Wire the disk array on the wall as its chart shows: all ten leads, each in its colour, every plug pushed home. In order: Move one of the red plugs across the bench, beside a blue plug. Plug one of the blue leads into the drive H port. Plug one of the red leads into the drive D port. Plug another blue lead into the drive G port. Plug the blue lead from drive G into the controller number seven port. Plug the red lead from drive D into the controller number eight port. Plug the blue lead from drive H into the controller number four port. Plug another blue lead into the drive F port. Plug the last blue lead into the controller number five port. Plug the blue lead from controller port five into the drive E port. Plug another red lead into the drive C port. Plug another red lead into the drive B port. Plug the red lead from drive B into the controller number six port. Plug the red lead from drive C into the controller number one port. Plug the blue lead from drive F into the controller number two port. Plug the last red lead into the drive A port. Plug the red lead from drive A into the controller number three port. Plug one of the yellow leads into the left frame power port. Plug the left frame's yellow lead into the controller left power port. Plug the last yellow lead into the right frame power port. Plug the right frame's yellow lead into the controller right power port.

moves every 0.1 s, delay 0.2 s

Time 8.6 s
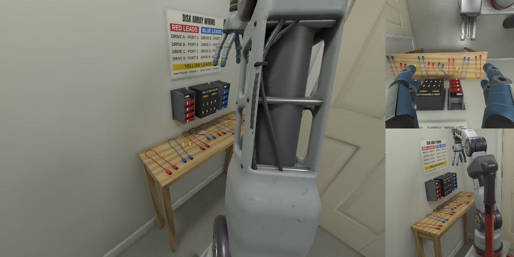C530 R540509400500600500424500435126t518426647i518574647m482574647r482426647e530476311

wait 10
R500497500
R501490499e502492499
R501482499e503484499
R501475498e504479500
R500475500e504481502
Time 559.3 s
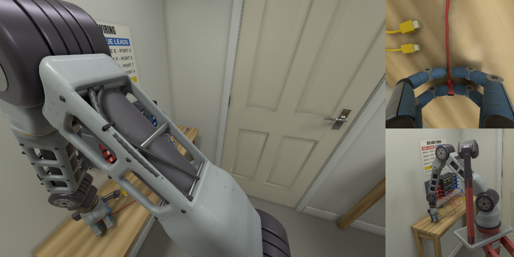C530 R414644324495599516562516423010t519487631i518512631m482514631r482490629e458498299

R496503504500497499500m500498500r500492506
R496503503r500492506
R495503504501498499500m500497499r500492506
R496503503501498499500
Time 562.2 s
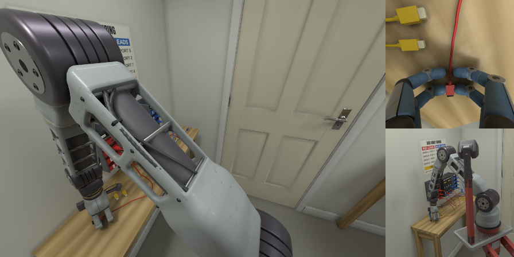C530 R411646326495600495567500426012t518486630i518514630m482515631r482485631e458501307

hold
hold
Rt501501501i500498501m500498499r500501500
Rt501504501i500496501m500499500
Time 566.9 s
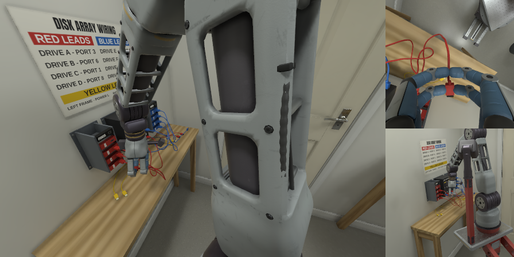C530 R457591348492600499510500401000t519493630i518506629m482514630r482486630e511472291

R502492546500517500500
R494501547500517499500
R487508545500516499500
R480513539500514499500
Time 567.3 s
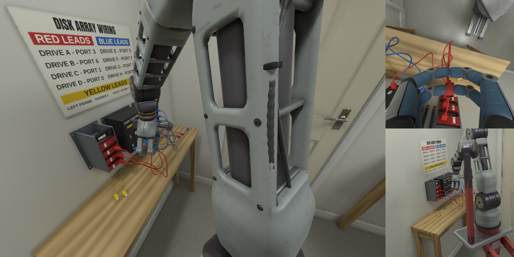C530 R459586365491600500489499401000t519493630i518506629m482514630r482486630e509474300

R476516532500512498500
R472517524500509498500
R471516518500506499500
R474512512
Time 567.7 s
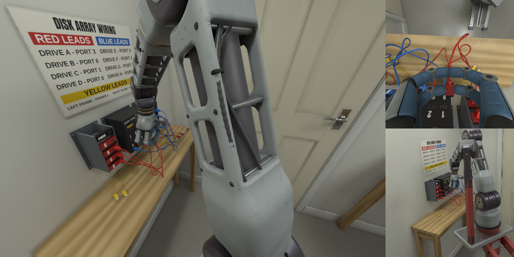C530 R451592380494600501470499405000t519493630i518506629m482514630r482486630e499481313

R479509508501501500500
R485505505
R491503503
hold
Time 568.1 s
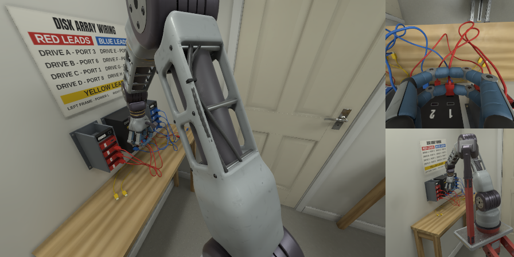C530 R441597385495600501466500406000t519493630i518506629m482514630r482486630e492485319

R499500500
R500500500
hold
hold
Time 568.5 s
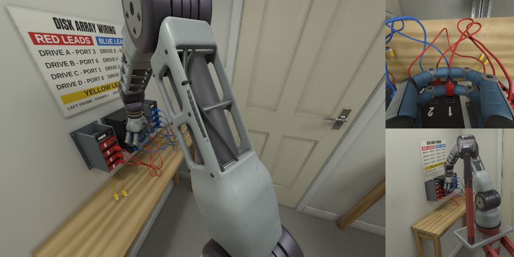C530 R439597385495600502466500406000t519493630i518506629m482514630r482486630e492486319

hold
R499500500
R497499501
R495499502
R494500502
R494500502
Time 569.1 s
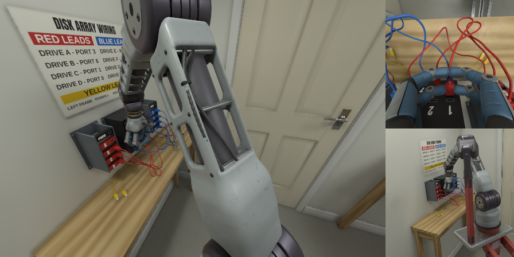C530 R438597386495600502466500406000t519493630i518506629m482514630r482486630e491486319

R495500502
R496500501
R497500501
R496500501
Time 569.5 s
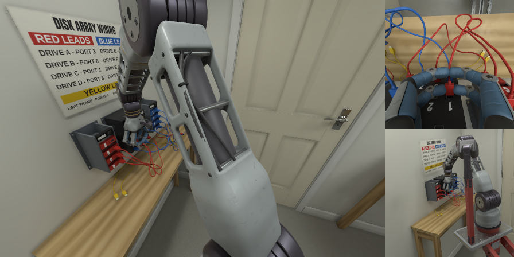C530 R436597386495600502466500406000t519493630i518506629m482514630r482486630e490487320

R495500502
R494500502
R493499502
R493499503
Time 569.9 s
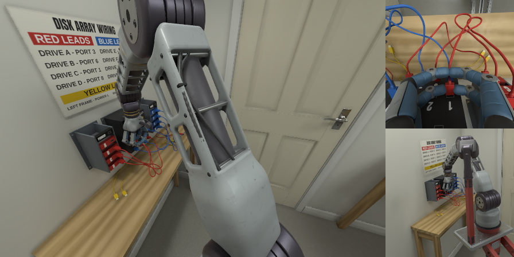C530 R436597387495600501466500406000t519493630i518506629m482514630r482486630e489488321

R493499503
R493499503
hold
R497499501
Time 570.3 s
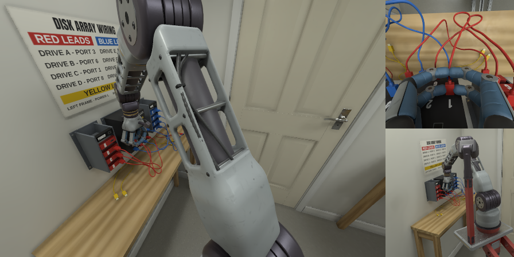C530 R434597387495600501466500406000t519493630i518506629m482514630r482486630e488488321

R498499501
hold
R498500500
hold
hold
R500500500
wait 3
Ri500476481
Rt500510492i500484488m500481488r500520487
Rt500498498i500500498m500494497r500506496
Rt500490500i500511501m500504500r500497500
Rt499489501i500513501m500505501r500496500
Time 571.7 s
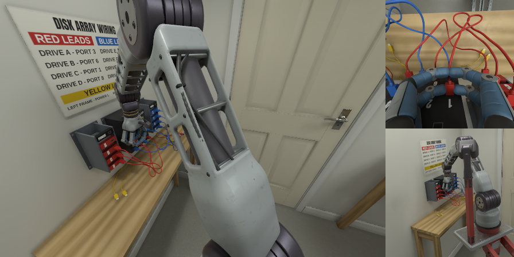C530 R435597387495600502466500406000t519493630i518506629m482514630r482486631e489488321

Rm500505501r500496500
Rt500497501i500505501
Ri500501500m500501500r500499500
Rt500501500r500501500
